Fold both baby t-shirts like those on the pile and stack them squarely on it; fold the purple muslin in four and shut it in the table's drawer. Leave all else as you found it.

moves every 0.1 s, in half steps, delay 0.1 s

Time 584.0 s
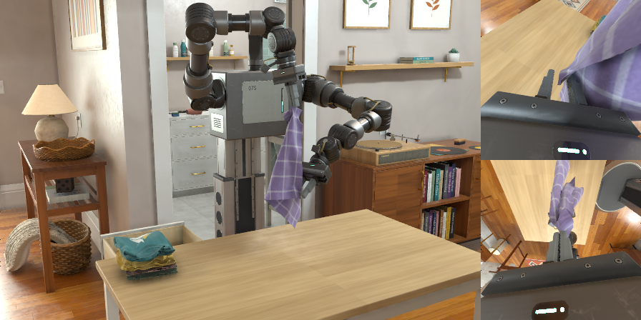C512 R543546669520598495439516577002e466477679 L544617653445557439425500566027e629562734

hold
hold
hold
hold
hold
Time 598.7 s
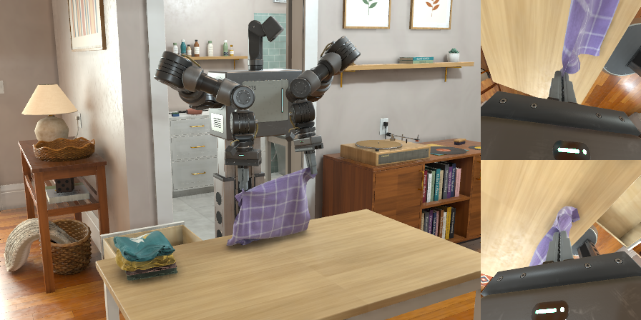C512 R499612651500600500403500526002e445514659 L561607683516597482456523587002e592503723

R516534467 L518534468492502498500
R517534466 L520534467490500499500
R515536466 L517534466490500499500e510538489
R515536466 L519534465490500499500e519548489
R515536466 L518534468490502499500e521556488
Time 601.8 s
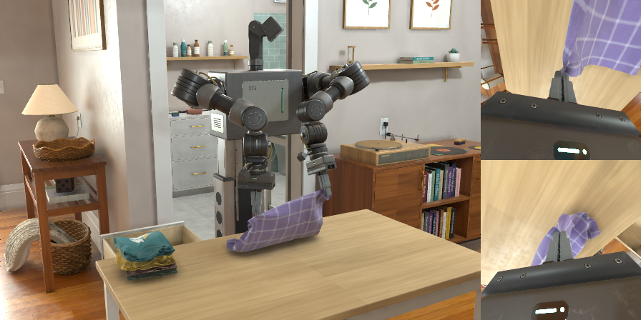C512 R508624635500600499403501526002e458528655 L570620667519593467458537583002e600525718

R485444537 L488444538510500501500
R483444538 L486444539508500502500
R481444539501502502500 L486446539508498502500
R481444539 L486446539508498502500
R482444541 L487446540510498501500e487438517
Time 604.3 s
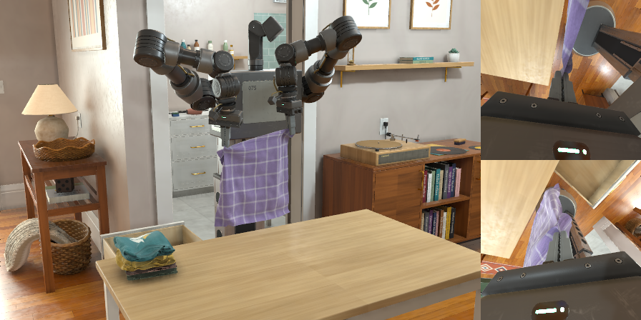C512 R483583695496596527403490524002e425497672 L545578727510599504455501589002e596485735

R488544523505500501500e554412536 L488546523
R496546512503502501500e564428525 L497548514
R499548503e548478499 L501552506
R500546500e529516478 L501550502
R496538498e513528476 L497540499
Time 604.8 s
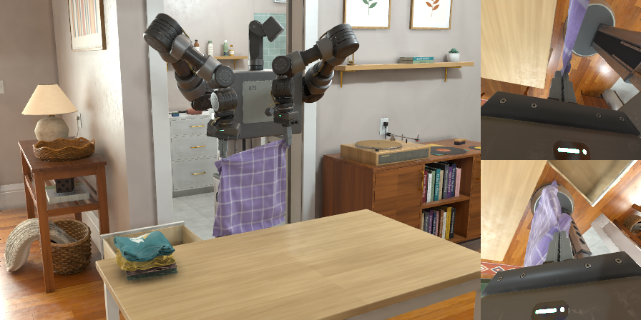C512 R481594700496595531404488524002e435485676 L544590732510599504455500589002e592492729

R495526499e503524482 L497524499
L498510501
hold
hold
hold
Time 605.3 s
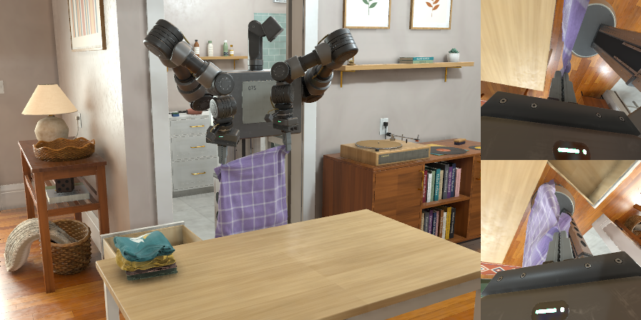C512 R481598700496595531404488524002e436490672 L543594732510599504455500589002e591496726

hold
hold
hold
L501500502
hold
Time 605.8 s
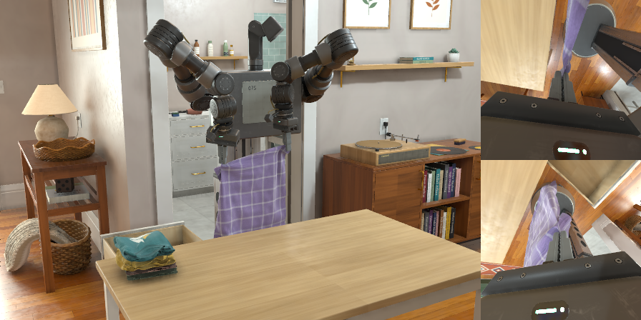C512 R481598700496595531404488524002e436490672 L543594731510599504455500589002e591496726

hold
hold
hold
hold
R500500500
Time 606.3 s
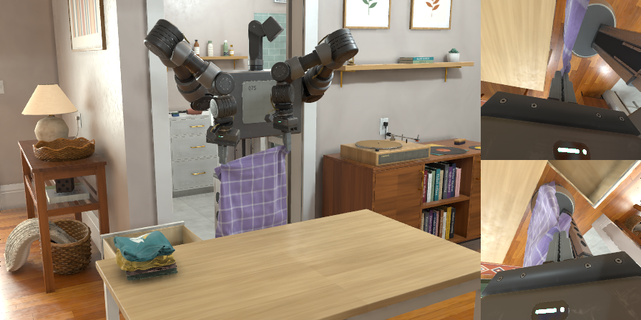C512 R481598700496595531404488524002e437490672 L543594731509599504455500589002e591496726

hold
hold
hold
hold
hold
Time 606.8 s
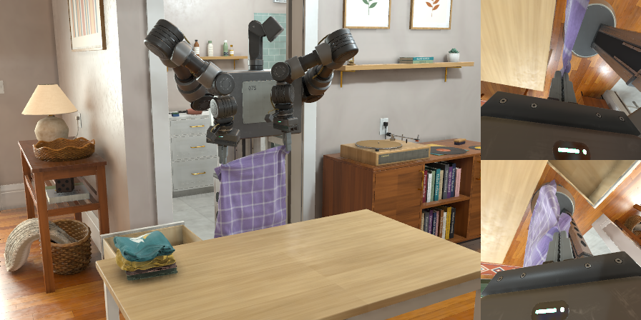C512 R481598700496595531404488524002e437490672 L543594731509599504455500589002e591496726

hold
hold
R502500496 L502500496
R506500490498500501500e496512493 L506500490
R510500478496500500500e493520488 L511502479
R516502467496500500500e494526485 L517502469
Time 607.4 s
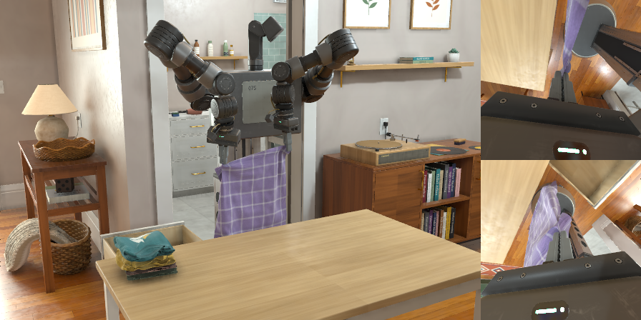C512 R482598699496595530404488524002e436491672 L544594730510599504455500589002e591496726

R519504458495500499500e498526485 L520502460
R522504454493500500500e502528485 L522502454
R523504453493500500500e506528483 L523504453
R523504453493500500500e509528483 L523504453
R523506453493500500500e509530483 L525504452500498500500
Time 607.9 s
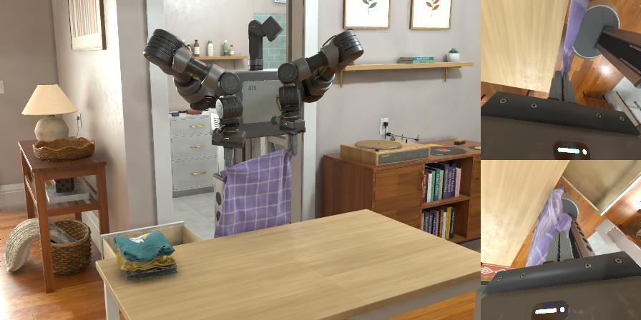C512 R487599688497597526404490525002e436497668 L549595720509599505455500589002e596498726

R525506452491500501500e510530482 L525506452
R524506451490500499500e514530485 L525506452
R524506451490500499500e514528485 L525506452497500499500
R524508451490500499500e514528485 L524506451495500499500
R524508451491500501500 L524508451492502498500
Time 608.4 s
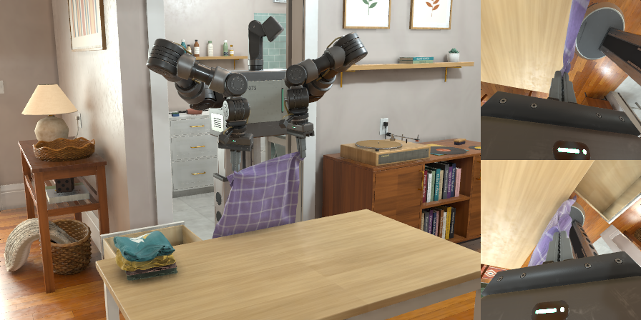C512 R493601676498598519404493525002e438505664 L555597708510599504454501589002e599500726

R524508451491500501500 L524508451492502498500
R525510452490500499500 L527510451491500496500e500500500
R525512452490500499500 L527510451491500496500
R523512453490500499500 L523512453492500498500
R522514454490500499500 L522514454490500499500
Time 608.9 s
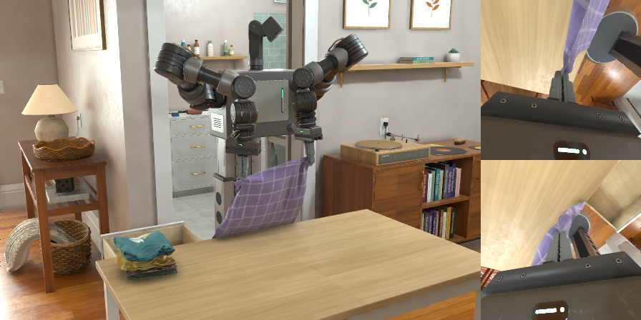C512 R499603664498599512403495526002e444508661 L561599696512599498455508589002e599501726

R521518457490500499500 L521518457489500497500
R521524457493500500500 L522522459489500497500
R519528458493500500500 L520528460488500496500
R519532461493500500500 L519532461486500497500
R520534463493500500500 L518536464486500497500
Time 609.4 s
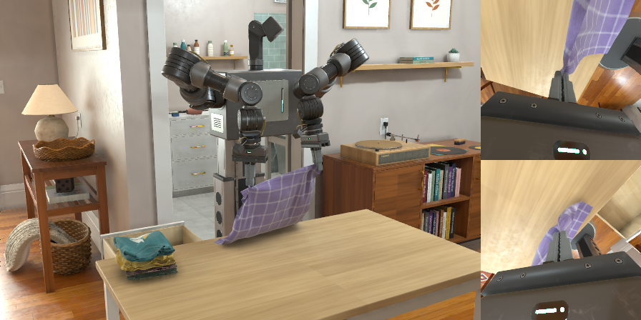C512 R505609654499600506403497526002e450511659 L567605685514598489455516588002e600505724

R518538464493500500500 L518538464489502497500
R518538464495500499500e528522493 L520538463489502497500
R519536461495500499500 L518536464487500498500
R519534461495500499500 L518534464486500497500e498524492
R518534464492500498500 L518534464486500497500e498524492
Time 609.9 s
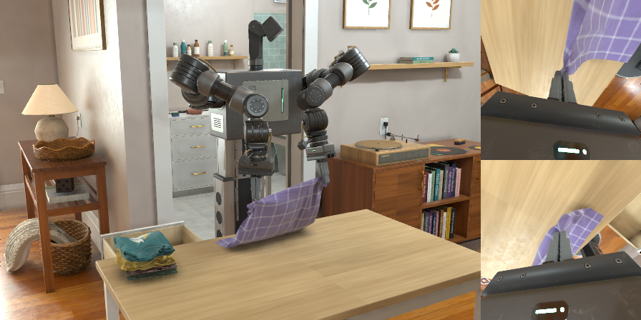C512 R509618644500600501403499526002e457517657 L571614676516597480456525586002e600513722

R518534464492500498500e516534493 L520534463487502498500e500526493
R517534462493500497500e514542492 L518534464487502498500e505532492
R520536463495500499500e515542494 L520534463487502498500e512542493
R519536461493500497500e520534495 L520536463489502497500e515550494
R518534464493500497500 L518536464490500499500e513550495
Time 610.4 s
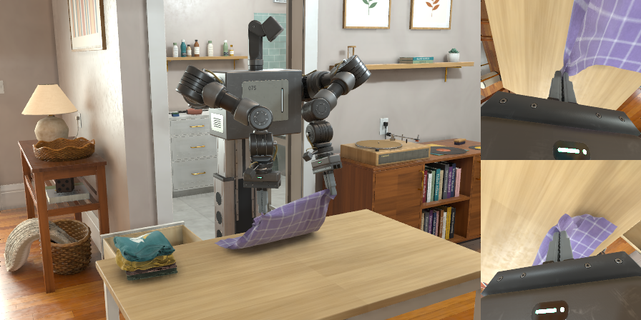C512 R514627635502600496403502526002e462526656 L576622667518594470458535584002e601520720

R516530467493500497500 L517532466488500500500e510538497
R513526471 L514526473490500499500
R510518478 L509518480492502498500
R506512487497500499500 L506512487
R501506495
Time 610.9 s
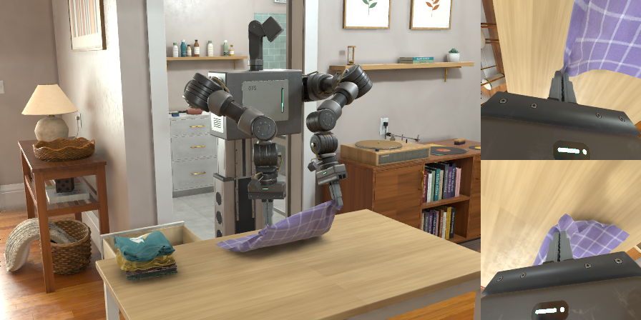C512 R518633628503600493403505526002e468532655 L580629659519591463459541581002e602530719

L500502500498500501500
hold
hold
hold
hold
L498498504
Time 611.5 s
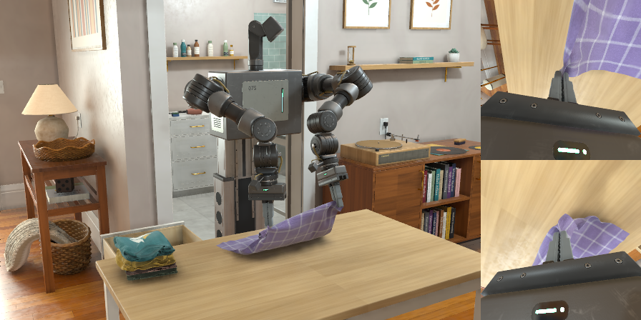C512 R518634628504600493403505525002e468532655 L580630659519591463459542581002e603530719

R497500502 L494498510
R496500505503498501500 L488498519498498501500
R492500507504498502500 L483498526
R490500511505498504500 L478498534498498504500
R487500513505498504500 L476498538
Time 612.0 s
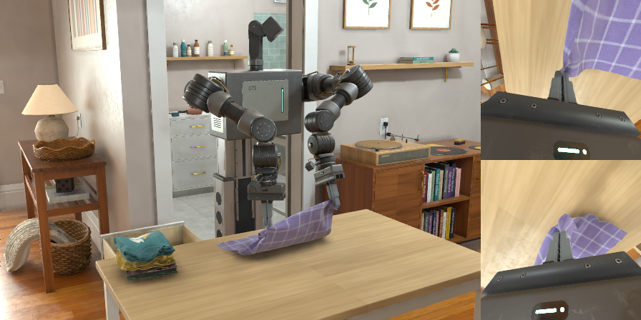C512 R517634628503600494403504525002e467532655 L577629663519591462458542580002e603530719

R486502515507498503500 L475500540498500504500
R484502516507498503500 L472500540
R482504517505496504500 L474500539499498503500e492494498
R481504518504496502500 L474502539499498503500e489494497
R480506521 L474504539498498504500
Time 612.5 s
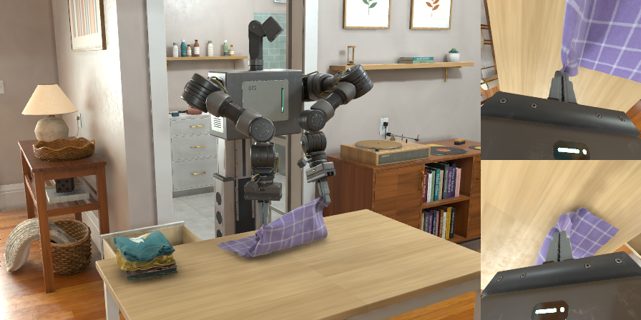C512 R514634632500600499402501522002e466532655 L570629672516591461456542579002e603529719

R479508524501498502500 L474508539
R478510525 L473512537499498503500
R474512527498498501500 L474518539499498503500
R473514530500498500500 L473520537499496503500
R473516530500498500500 L473522537498498501500
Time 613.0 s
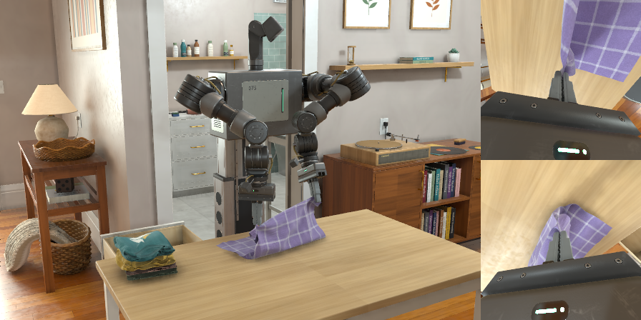C512 R509636639500600500402500520002e461533655 L564632681514590460453542578002e601530718

R475516529500496500500 L472522535498498501500
R477516528499496503500 L475522536497498502500
R477516528 L477522535495498503500e487538494
R477518528500498504500e481520500 L477522532494500501500e486542497
R477518528500496504500e481522500 L476526533493500500500
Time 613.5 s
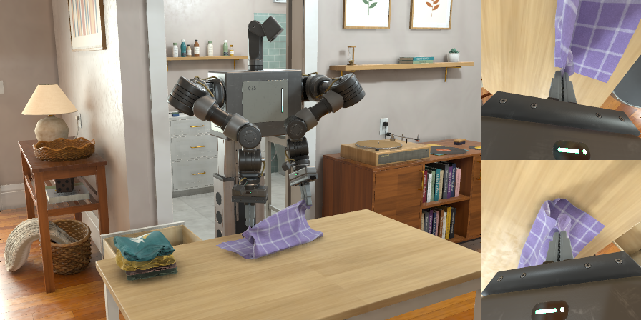C512 R503640646499600500402499518002e455534655 L557637689513589457451544576002e596536716

R478518525500496504500 L475526531493500500500
R478520525500496504500 L475526531491500501500
R478520525502496503500 L477526532491500501500
R479520527501496506500 L479528531493500500500
R478520525501498506500 L479528531495500499500
